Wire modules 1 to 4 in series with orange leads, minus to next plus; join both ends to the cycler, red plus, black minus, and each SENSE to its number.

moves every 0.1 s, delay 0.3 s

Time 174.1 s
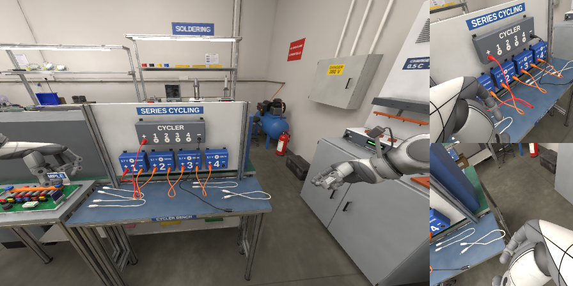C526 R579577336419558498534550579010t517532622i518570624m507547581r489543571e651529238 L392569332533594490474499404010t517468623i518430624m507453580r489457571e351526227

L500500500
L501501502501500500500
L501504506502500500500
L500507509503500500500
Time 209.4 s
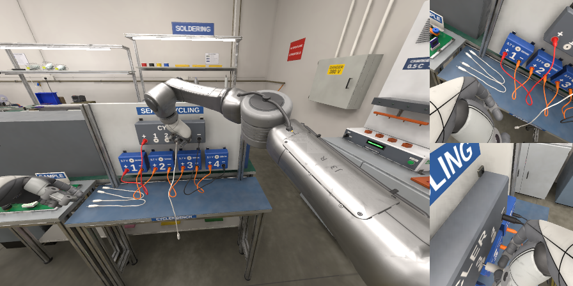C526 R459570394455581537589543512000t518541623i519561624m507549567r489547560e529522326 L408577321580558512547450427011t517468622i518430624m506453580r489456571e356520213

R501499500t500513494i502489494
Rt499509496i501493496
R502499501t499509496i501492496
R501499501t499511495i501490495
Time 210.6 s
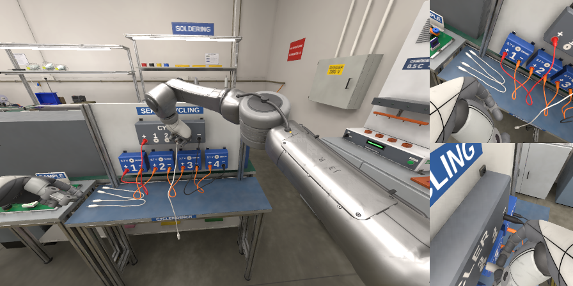C526 R459570395456581537589543512000t518541623i524562624m507549567r489547560e529523326 L408577321580558512547450427011t517468622i518430624m506453580r489456571e355520213

Rt501516492
Rt501516492
Rt501517492
Rt501511495i502490495
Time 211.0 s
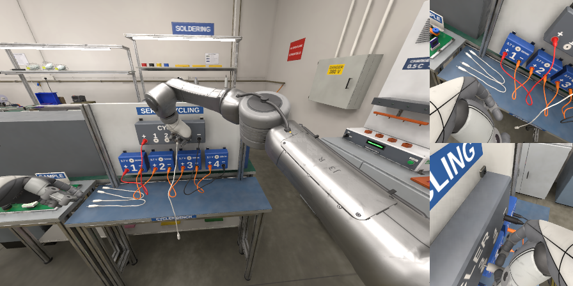C526 R459570395456581537589544511000t518541623i520562624m507549567r489547560e529523326 L408577321581558512547450427011t517468622i518430624m506453580r489456571e355520213

R501499497t500505498i501496498
Rt500499500i500501500
R501500496
Rt500499500
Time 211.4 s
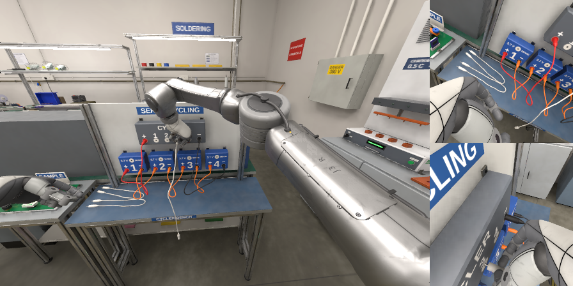C526 R459570395455581537589543512000t518541623i519561624m507549567r489547560e529523325 L408577321581558512547450427011t517468622i518430624m506453580r489456571e356520213

R501500496501501500500t500499500i500501500
R500501495t500497500i500503500
R500502494502501500500t499493500i499506500m500499503r500499502
R501502494t499494499i499507499m500498507r500498505
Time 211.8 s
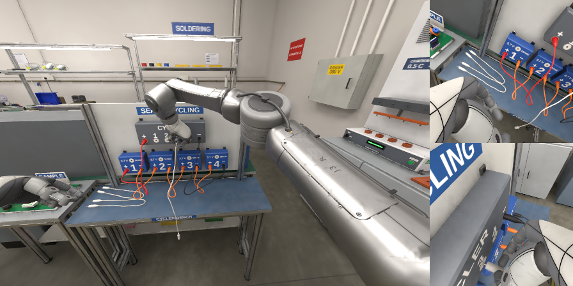C526 R459570395455581538589543512000t518539623i519563624m507549567r489547560e529523326 L408577321580558512547450427011t517468622i518430624m506453580r489456571e356520213

R501500495501500500500i499504499m500498508r500499506
Rt500499500i499500500m500499508r500499506
R502499499i500498500m500500506r500499505
Rr500498504
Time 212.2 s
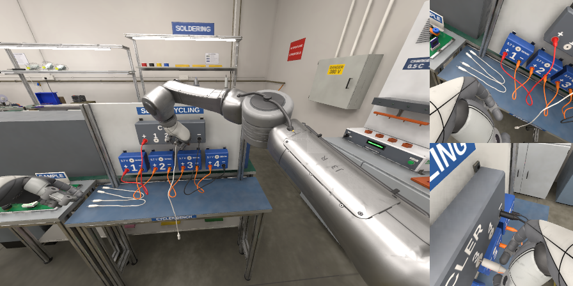C526 R458571393456580540590543512009t517533622i518570623m507547573r489546565e530522326 L408577321581558512547450427011t517468622i518430624m506453580r489456571e356520213

Ri500499500r500498503
Rr500499502
Rt500503500i500498500m500501501
R502498498t501506500i501495500
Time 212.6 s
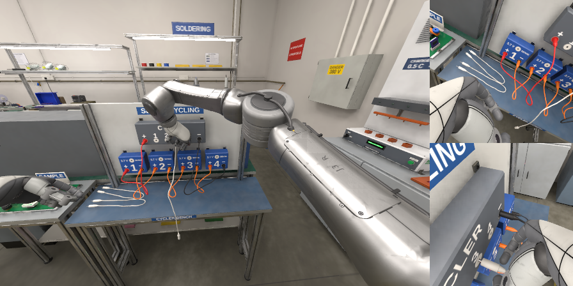C526 R458571393456580540590543512008t517533623i518568623m507546579r489544570e530522326 L408577321581558512547450427011t517468622i518430624m506453580r489456571e356520213

R502498497501501501500
Rt501506500i501495500
Rt501506500i500495500
Rt501506500i500495500
Rt500504498i500497498
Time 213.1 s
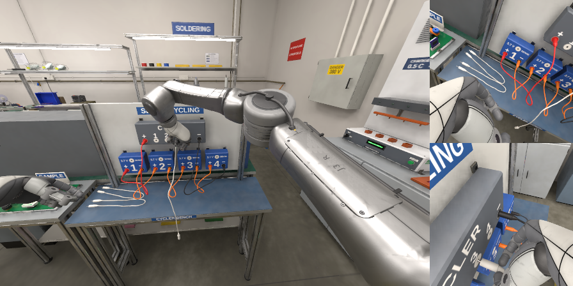C526 R458571392456580541589543511001t518538623i519564624m507547580r489543571e531522326 L408577321581558512547450427011t517468622i518430624m506453580r489456571e356520213

Rt502515493i503486492m500500498r500500498
Rt503525486i505476484m500500496r500500497
R501499501t504530483i507472480r500500497
R501499502t504530482m500500497r500500497
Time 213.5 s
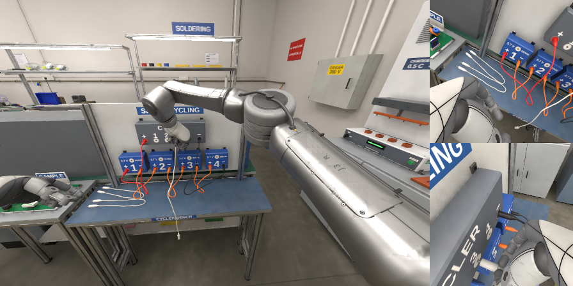C526 R458571392456580541589544511000t518542623i519562624m507547580r489543571e531522326 L408577321581558512547450427011t517468622i518430624m506453580r489456571e356520213

R501499503t504531482m500500497r500500497
R502499504t504534479i507470477m500500497r500500497
R502499504t505534479m500500497r500500497
R502499505t505533479m500500497r500501497
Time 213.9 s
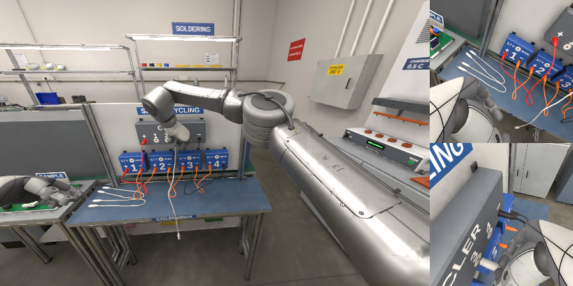C526 R458571393456580541589543511000t518543622i519561623m507547576r489543567e531522326 L408577321581558512547450427011t517468622i518430624m506453580r489456571e356520213

R502499506500500500500t505533479m500500497r500501497
R502499507t505533479m500500497r500501497
Rt505533479m500500497r500501498
R502500506t505533479m500501498
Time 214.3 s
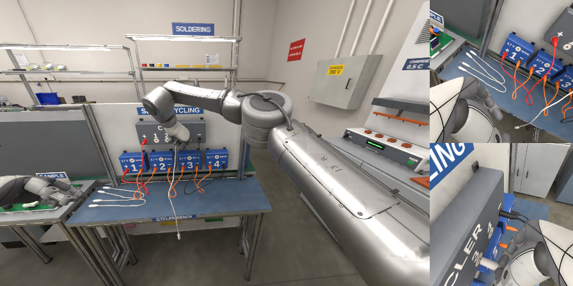C526 R458571393456580540589543511000t518543622i519561623m507547571r489544563e530522327 L408576321581558512547450427011t517468622i518430624m506453580r489456571e355520214

R502500507t504533480r500502499
R502500508t504533480
R502500508t504533480
R502500509t504533480m500500499
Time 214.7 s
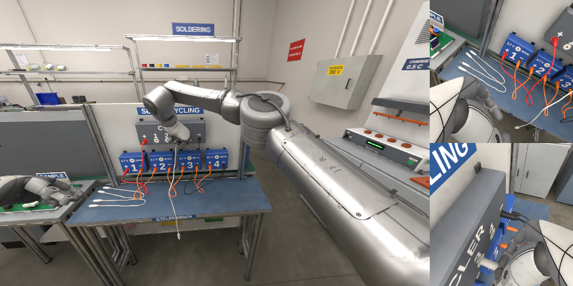C526 R458571394456580540589543511000t519543622i519561623m507548568r489545561e529523327 L408577321581558512547450427011t517468622i518430624m506453580r489456571e355520214

Rt504533480
Rt504533480
Rt504533480
Rt504533480
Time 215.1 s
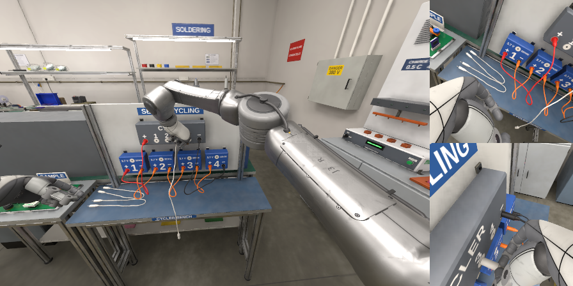C525 R458571395456580540589543511000t519544622i519561623m507548568r489547560e528523327 L408576322580558512547450427011t517468622i518430624m506453580r489456571e355520215

R502500507t504531482i507470479m500500501
R502500502t502518490i504481488m499499505r500498504
R501499498t499499498i500499498m499499510r500497508
R501499497t498489500i499509501m499499510r500500508
R501498496t498488500i499510501r500499506
R501497495t498488501i499510502r500499504
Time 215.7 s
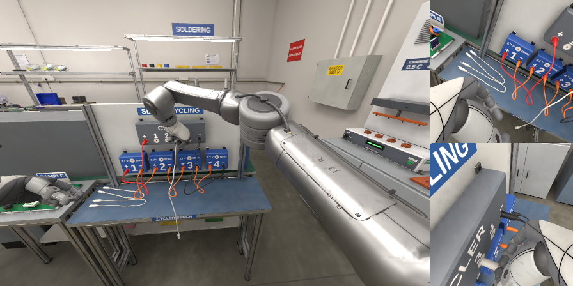C526 R458571395456580541589543511000t518543622i519561623m507548569r489546561e529523327 L408577322581558512547450427011t517468622i518430624m506453580r489456571e355520214

R503495493t499496500i499503500m500500502
R507490490
R509487484499501502500t500502500i500498500
R509489474495505505500
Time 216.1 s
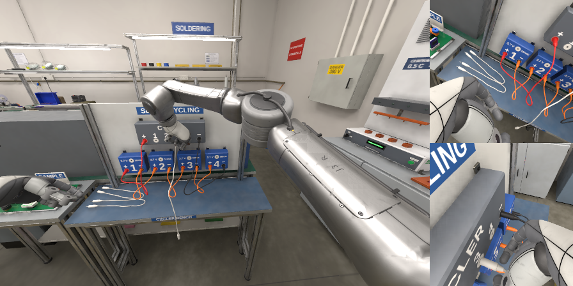C526 R458571393456580541589543511011t517531622i518570624m506547579r489544570e530522325 L408577321581558512547450427011t517468622i518430624m506453580r489456571e356520213

R509492467492510508500
R508495463491511510500
R507499462490512511500
R506505463489512511500
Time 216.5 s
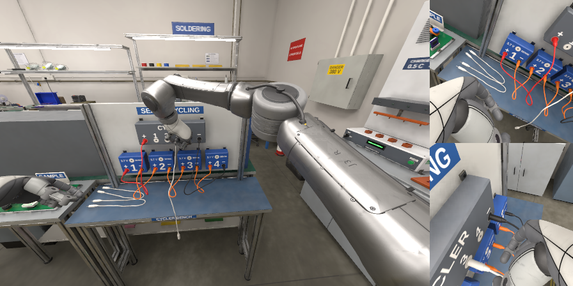C526 R461567386454579540588547507011t517531622i518570624m506547580r489543571e537518326 L408577321581558512547450427011t517468622i518430624m506453580r489456571e356520213

R505511465489512511500
R505515466490512511500
R504519468490512511500
R503523471489511511500
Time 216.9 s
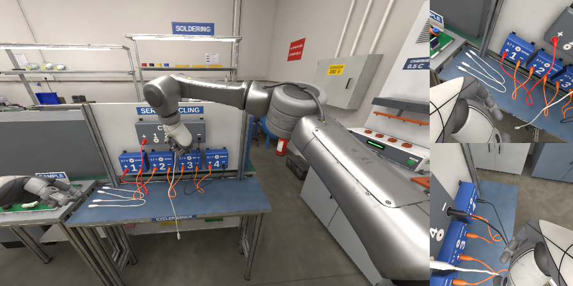C526 R463566370449577538579560485010t517532622i518570624m506547580r489543571e547518328 L408577321581558512547450427011t517468622i518430624m506453580r489456571e356520213

R503527474489511511500
R503529476489512511500
R503531479490512511500
R502533481490511511500
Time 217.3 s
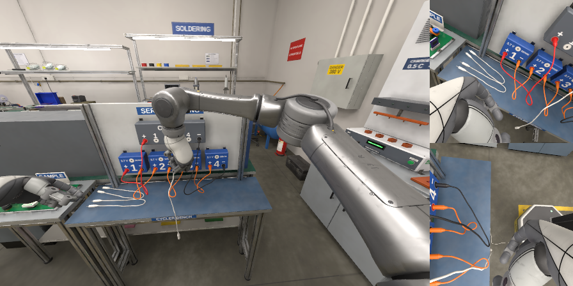C526 R464575357443574537563568463010t517532622i518570624m506547580r489543571e556526332 L408577321581558512547450427011t517468622i518430624m506453580r489456571e355520213

R502533484490511511500
R502534486490512511500
R501535487490512511500
R501535489490511511500
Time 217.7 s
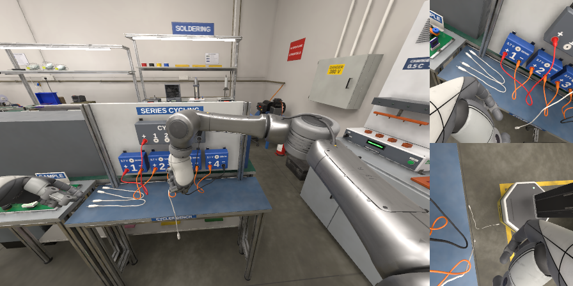C526 R465588347439569538544570443010t517532622i518570624m506547580r489543571e565538334 L408577321581558512547450427011t517468622i518430624m506453580r489456571e355520213

R502536491490512511500
R502536492490512511500
R501536493490511511500
R501536495491511511500
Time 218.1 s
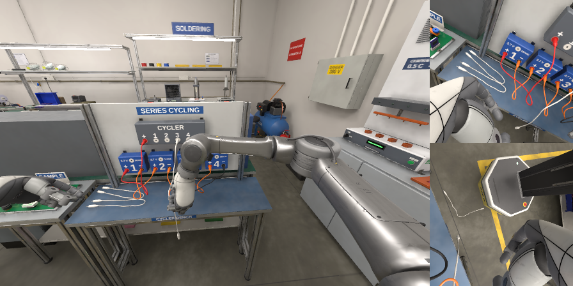C526 R464603342435565539521565427010t517532622i518570624m506547580r489543571e573553335 L408577321581558512547450427011t517468622i518430624m506453580r489456571e355520213

R501537497491512511500
R501536498491512511500
R501536500491511511500
R501536501491512511500
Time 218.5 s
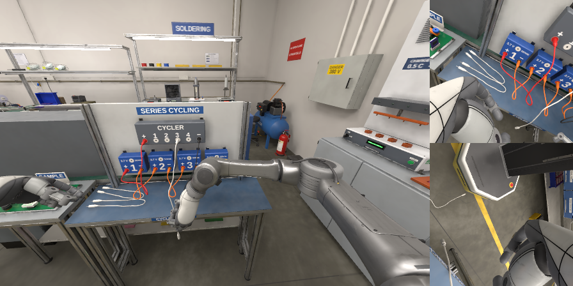C526 R464622340432559543493553416010t517532622i518570624m506547580r489543571e582576331 L408577321581558512547450427011t517468622i518430624m506453580r489456571e355520213

R500536502491512511500
R500536503491512511500
R500536505491512511500
R499535507491512512500
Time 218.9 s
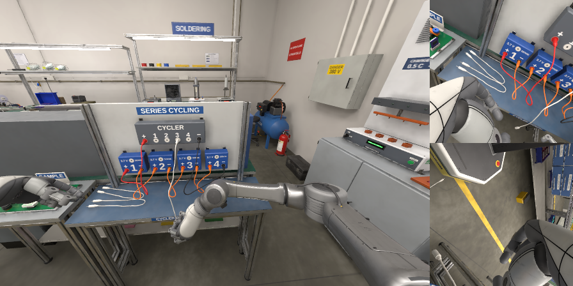C526 R464636340431555547473540412010t517532622i518570624m506547580r489543571e586590326 L408577321580558512547450427011t517468622i518430624m506453580r489456571e355520213

R499534509492512511500
R500534510492512511500
R500533512492511511500
R499531514492511510500
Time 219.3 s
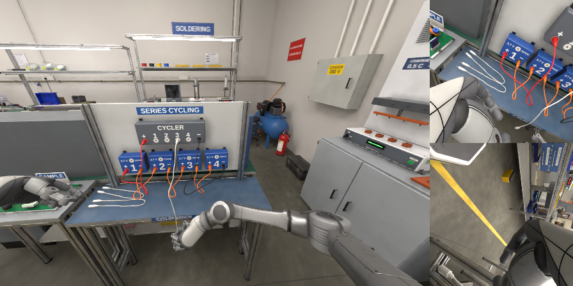C526 R463654344431550552449518416010t517532622i518570624m506547580r489543571e588615311 L408577321580558512547450427011t517468622i518430624m506453580r489456571e355520213

R499524513494509507500
R500512507
hold
R500499499501500501500
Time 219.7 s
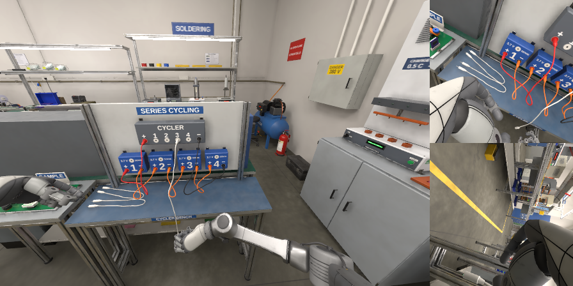C526 R463666349433548556436501423010t517532622i518570624m506547580r489543571e584629299 L408577321580558512547450427011t517468622i518430624m506453580r489456571e355520213

hold
hold
R495506505501501499500
R489513510502502498500
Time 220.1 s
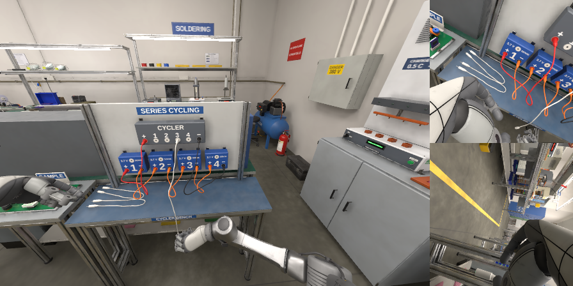C526 R463670351433547558433497425010t517532622i518570624m506547580r489543571e582632296 L408577321580558512547450427011t517468622i518430624m506453580r489456571e355520213

R489512509
R492507507
R494503505
R496500504
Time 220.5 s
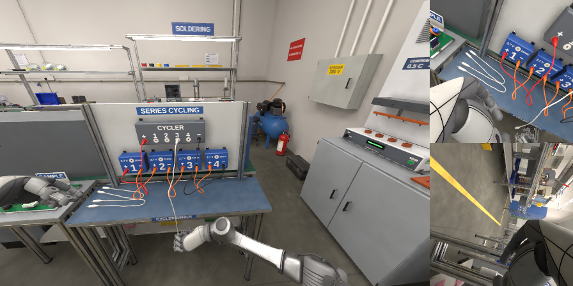C526 R460673353435547559432499426010t517532622i518570624m506547580r489543571e578633296 L408577321580558512547450427011t517468622i518430624m506453580r489456571e355520213

hold
hold
hold
R501482499
